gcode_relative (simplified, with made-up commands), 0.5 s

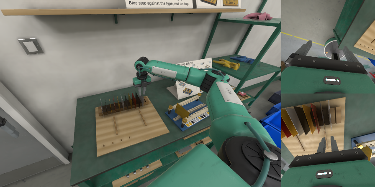R 625 -364 163, -1 0 -100, -17 -98 0, 18. L 553 288 264, 0 0 -100, 0 -100 0, 110. Base. Head -32 38. Camera 129 -46 625, 67 -41 -62, -53 -85 0

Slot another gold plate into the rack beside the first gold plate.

T1 G91 G1 X65.2 Y55.4 Z-22.1 A-0.3 B-0.1 C-1.8 S18.0
T2 G91 G1 X0.1 Y0.6 Z-0.2
